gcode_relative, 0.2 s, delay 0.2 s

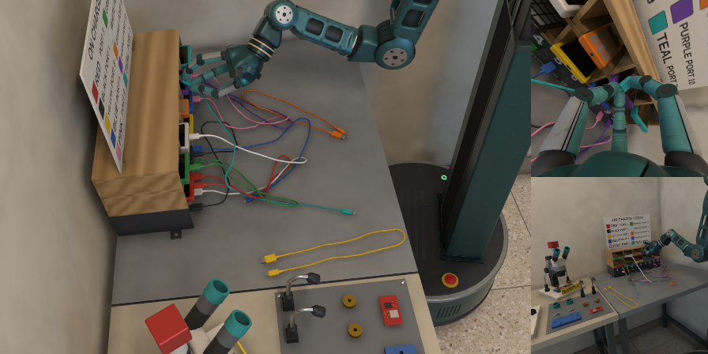R 595 133 166, 91 21 -35, 36 -80 47, 14, tips 0 -9 153, 23 13 155, -9 5 153. Base. Camera 245 1081 1058, 13 -61 -78, -99 -14 -6

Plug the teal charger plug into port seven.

G91 G1 X-3.0 Y-0.9 Z7.6 A0.0 B0.0 C0.0 S0.1
M100 (thumb) 0.0 -2.7 0.7
M100 (middle) -3.7 2.3 2.3
